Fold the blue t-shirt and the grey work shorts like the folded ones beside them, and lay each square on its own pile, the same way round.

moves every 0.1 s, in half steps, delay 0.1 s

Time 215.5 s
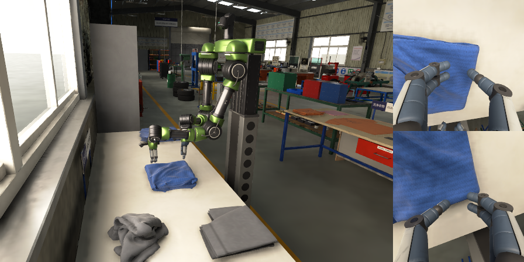C516 R483659657492599512492487599032t500475645i512524646m488524646e519613744 L434659639496598517464482591032t500525646i512476647m488476647e527608635

R480506555465506495500 L483500561464514494500
R480508555465506495500 L483504561462514492500
R482510554466506497500 L484506560464514491500
R482512551466506497500 L487512557464512491500
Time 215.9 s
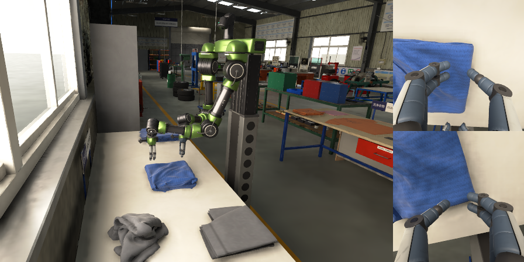C516 R479660666496600491495509600032t500475645i512524646m488524647e529612760 L431660649501600495472505596032t500525646i512476647m488476647e522607641

R484516550468506495500 L486514555465512492500
R483520548468506495500 L489520553466512494500
R484522547469506497500 L488520551469512494500
R485522541472506497500 L490522547469512494500
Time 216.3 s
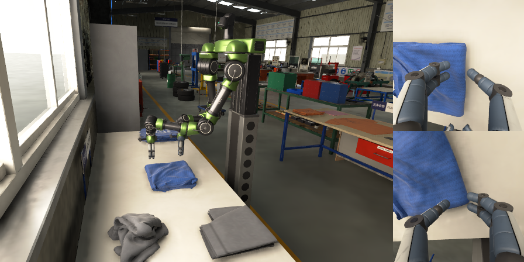C516 R476663673498596474498526596032t500475645i512524646m488524647e539610765 L429663657505597476479524595032t500525646i512476647m488476647e516604646

R488522539473506496500 L490522544472512494500
R490524535476504496500 L493522539474510493500
R491520530477504498500 L494520534478508495500
R494514521 L496514524485506497500
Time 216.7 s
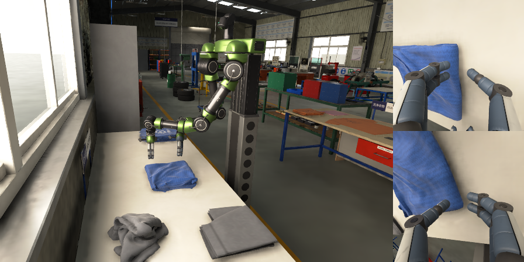C516 R474666678499592462501538592032t500475645i512524646m488524647e544609765 L427666662506593463485538591032t500525646i512476647m488476647e512602651

hold
hold
hold
R503500500500500500500
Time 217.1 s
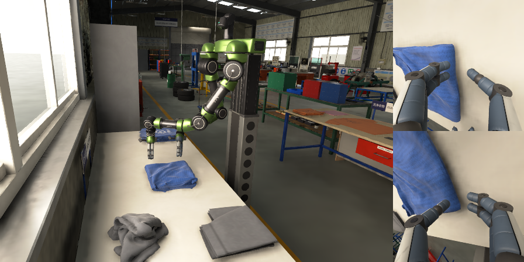C516 R473668680499590457502543590032t500475645i512524646m488524647e547608764 L427668665506591458487542590032t500525646i512476647m488476647e509600653

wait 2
R503504495 L505504496
R504510492 L505510491
R504516486 L509516485
R506522485 L509520482
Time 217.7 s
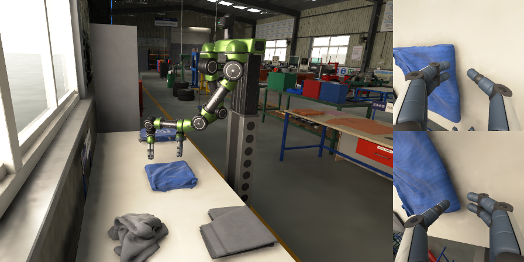C516 R474669680499590457502543590032t500475645i512524646m488524647e546608764 L427669664506591458487542590032t500525646i512476647m488476647e510601653

R506526485 L508524481
R506528485 L509528482
R506528485 L509530482
R506526485 L509528485
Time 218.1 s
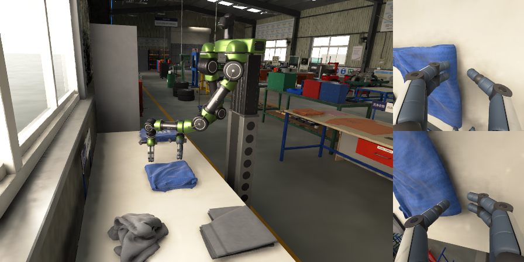C516 R474673677499590457502543590032t500475645i512524646m488524647e544609764 L428673661506591458487542590032t500525646i512476647m488476647e511601652

R507524486 L507526486
R507520489 L505522488
R505514491 L505514488
R505506491 L505506488
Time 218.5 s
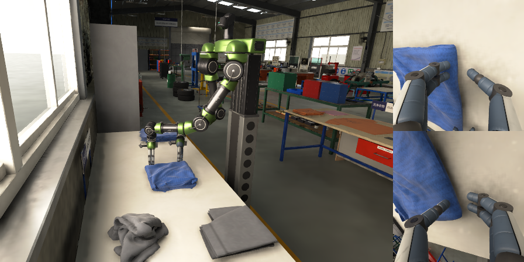C516 R475677675499590457502543590032t500475645i512524646m488524647e543609764 L429677659506591458487542590032t500525646i512476647m488476647e511601651

R505502488 L505502488
R506500485 L507500486
R506500482 L507500484
R509500480 L509500480
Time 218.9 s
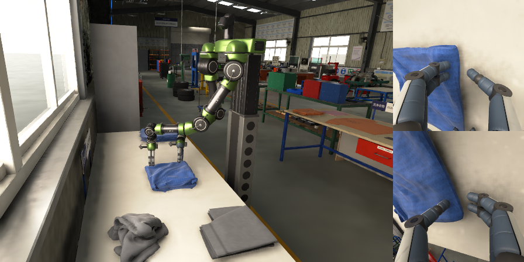C516 R475677673499590457502543590032t500475645i512524646m488524647e541609764 L429677657506591458487542590031t500525646i512476647m488476647e512602650

R509500480 L509500480
R509500480 L509500480
R509500482 L509500480
R509500482 L508500481
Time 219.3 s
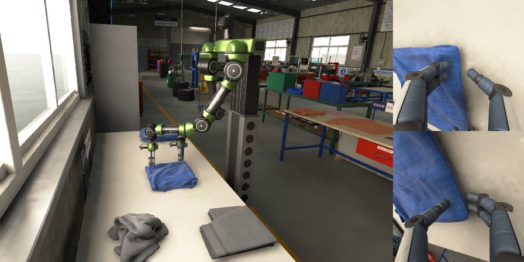C516 R476677670499590457502543590032t500475645i512524646m488524647e540610764 L430677654506591458487542590031t500525646i512476647m488476647e513603649

R507500484 L507500484t500501500
R507500486 L507500486
R504498492 Lm500499500
hold
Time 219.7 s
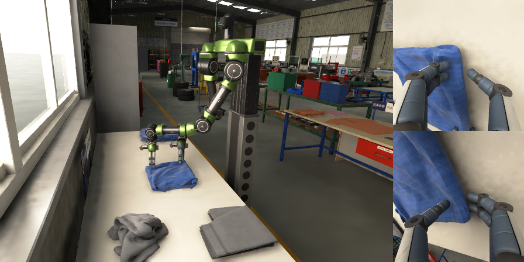C516 R477678668499590457502543590032t500475645i512524646m488524647e538610764 L431677652506591458487542590031t500525645i512476647m488476647e514603648

hold
Li500499500
R502500499
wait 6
R503492500
R501486502
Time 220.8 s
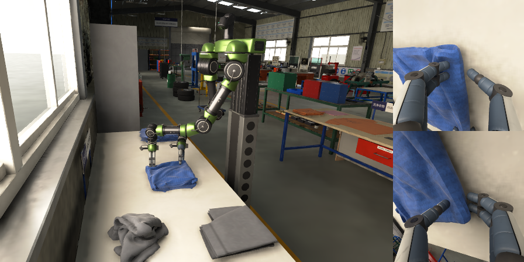C516 R477678667499590457502543590032t500475645i512524646m488524647e538610764 L431677651506591458487542590032t500525645i512476647m488476647e515604648

R501482502
R500482503
R498484507 Li500500499
R497486513
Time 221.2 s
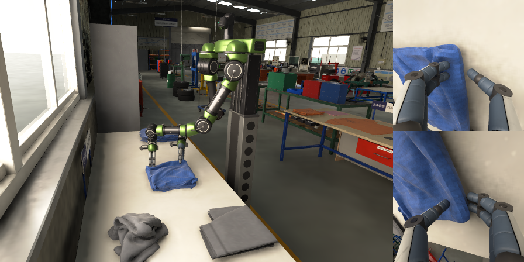C516 R477675668499590457502543590032t500475645i512524646m488524647e539610765 L431677651506591458487542590032t500525645i512476647m488476647e515604648

R497488515
R497494518 Li500500501
R495502519 Li500500501
R496510517
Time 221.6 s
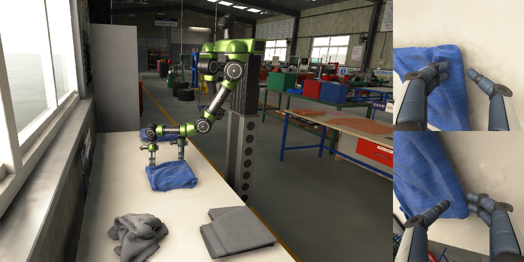C516 R476674670499590457502543590032t500475645i512524646m488524647e541609765 L431677651506591458487542590032t500525645i512476646m488476647e515604648

R497514513
R499516506 Lt500501501
R501516502
R502516499
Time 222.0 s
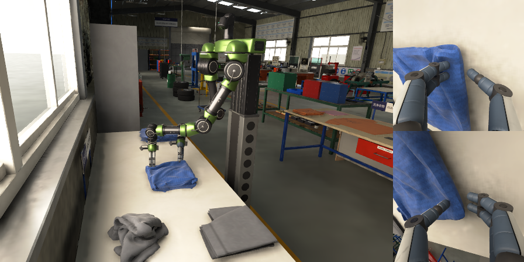C516 R476676672499590457502543590032t500475645i512524646m488524647e541609764 L431677651506591458487542590032t500525646i512476647m488476647e515604648

R503512497
R505508493
R505502488
R507500484
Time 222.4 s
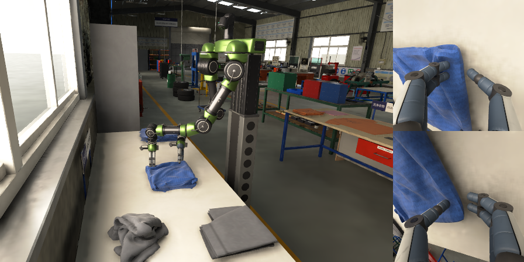C516 R476678672499590457502543590032t500475645i512524646m488524647e540610764 L431677651506591458487542590032t500525646i512476647m488476647e515604648

R509500482 Lt500502500
R508500481
R508500481
R508498481
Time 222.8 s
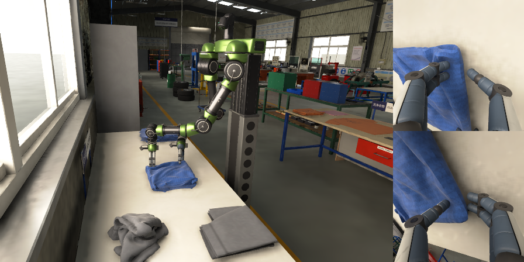C516 R477678669499590457502543590032t500475645i512524646m488524646e539610764 L431677651506591458487542590032t500525646i512476647m488476647e515604648

R507498484
R507498486
hold
hold
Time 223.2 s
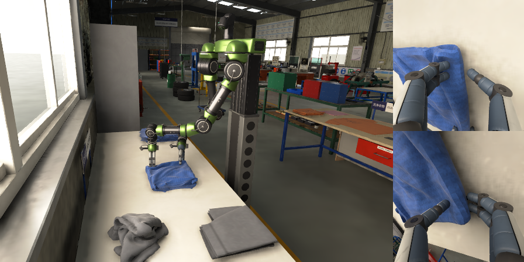C516 R478678666499590457502543590032t500475645i512524646m488524647e537610764 L431677651506591458487542590032t500525645i512476647m488476647e515604648

hold
R502500499
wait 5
R503500497
hold
hold
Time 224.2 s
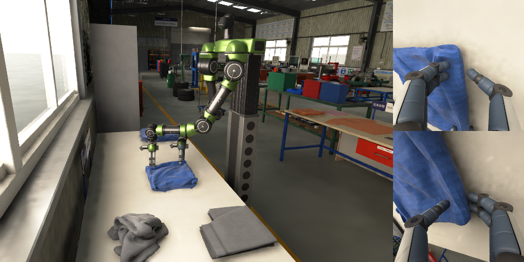C516 R478678666499590457502543590032t500475645i512524646m488524647e537610764 L431677651506591458487542590032t500525645i512476647m488476647e515604648

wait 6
L502496499
Rm500501500 L502492499503500500500
L503486497
L503482497504500502500t500499500
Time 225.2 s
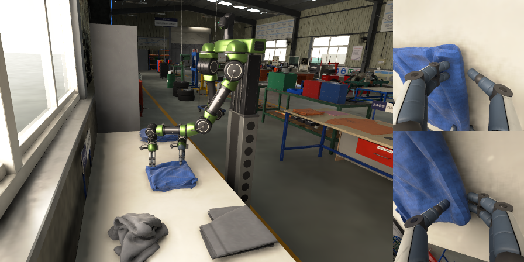C516 R478678666499590457502543590032t500475645i512524646m488524646e537610764 L431677651506591459487542590033t500526646i512476647m488476647e515604648

L503482497504500502500
L502482499504500502500t500501500i500497500m500498500
Rm500501501 L502488499506500501500
L500492497t500503500i500496500m500496500
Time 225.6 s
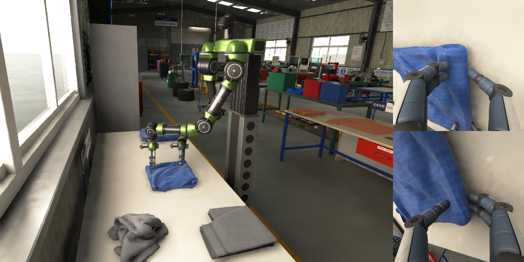C516 R478678666499590457502543590032t500475645i512524646m488524646e537610764 L432674651505592461486539591035t500527646i512474647m488475647e516604647

L502496496506500501500t500504500i500497500
L503496495507500502500i500497500m500497500
L503498495508500501500t500504500i500496500m500496500
L505498493510500502500
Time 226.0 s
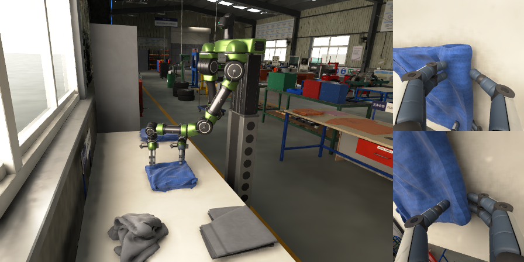C516 R478678666499590457502543590032t500475645i512524646m488524647e537610764 L432674650505593464486536592043t500531646i512471647m488471647e517605646

L503498495508500501500t500504500i500496500m500496500
L503498495508500501500i500497500m500497500
L503498495508500501500t500504500i500497500m500496500
L503498495
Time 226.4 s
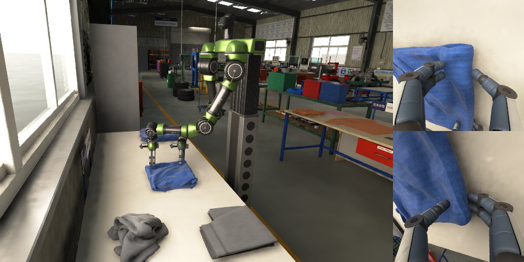C516 R478678666499590457502543590032t500475645i512524646m488524647e537610764 L432674650505595469486531594051t500535646i512467647m488467647e518605645

Li500498500m500498500
L503498497503500500500
hold
hold
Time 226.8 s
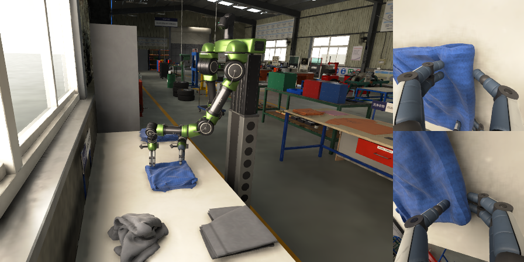C516 R478678666499590457502543590032t500475645i512524646m488524647e537610764 L432673649504596471486529595054t500536646i512465647m488465647e518605645

hold
L501498507494500499500t500495500i500504500m500504500
Rm500502500 L497496513490500500500i500505500m500505500
L495496519486500499500t500495500i500505500m500505500
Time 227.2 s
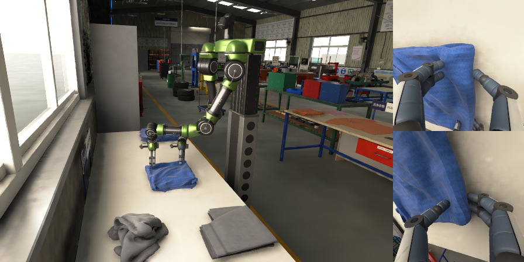C516 R478678666499590457502543590032t500475645i512524646m488524647e537610764 L432673650505595469486531594048t500533646i512468647m488468647e518605645

L495498522482500497500t500495499i500504499m500504499
L495500522479500497500t500487497i500510498m500509498
L494500521477500498500t500499500i500501500m500501500
L496506517479500497500t500503501
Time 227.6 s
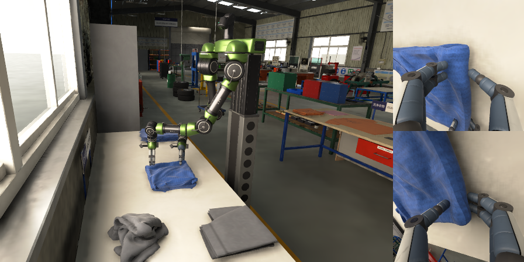C516 R478678666499590457502543590032t500475645i512524646m488524646e537610764 L431673652506592461487540591033t500525644i512474646m488474646e516604648

L497510515480500498500
L499514511480500498500
L499516508483500498500t500501500
L503512503
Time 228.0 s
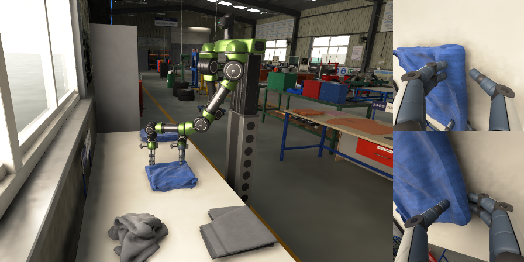C516 R478678666499590457502543590032t500475645i512524646m488524646e537610764 L430675654507587451487550586041t500530646i512472646m488472646e512602651

L503506497
L504502492
L505500488
L506500485
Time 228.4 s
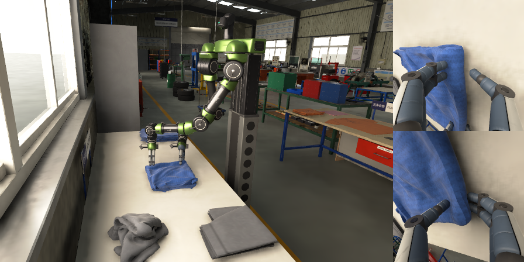C516 R478678666499590457502543590032t500475645i512524646m488524646e537610764 L430676654508585448487553584041t500530646i512472647m488471646e511602652

L507500484
L507500484
Rm500502501 L507500484t500501500
L507500484
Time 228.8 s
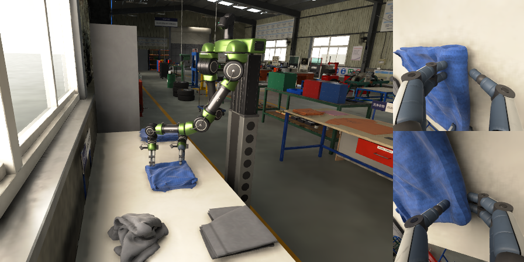C516 R478678666499590457502543590032t500475645i512524646m488524646e537610764 L431676651508585448487553584041t500530645i512472647m488471646e513602651

L509500485
L507500486
L507500489
L504500492
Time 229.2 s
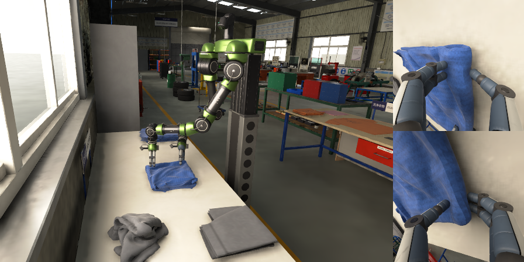C516 R478678666499590457502543590032t500475645i512524646m488524647e537610764 L432676649508585448487553584041t500530645i512472647m488471646e514603650

hold
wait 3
Ri500499500m500501500 Lt500499500i500501500m500502500
Lt500495499i500504499m500504499
Rm500500501 Lt500488497i500509498m500509498
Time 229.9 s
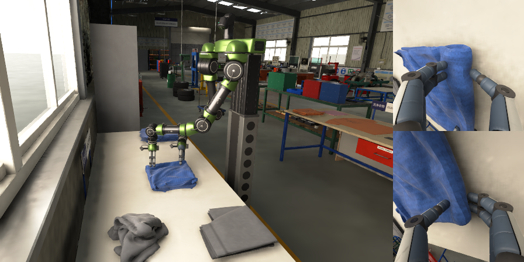C516 R478678666499590457502543590032t500475645i512524646m488524646e537610764 L432676649508585448487553584038t500528645i512473646m488473646e514603650

R501500502 Lt500484495i500513497m500512497
Rt500501500m500499500 Lm500510498
Rt500505499i500497500m500496499 Lt500494499i500506499
Rt500512496i500492498m500492497 L503500500t500500502i500502501m500502501
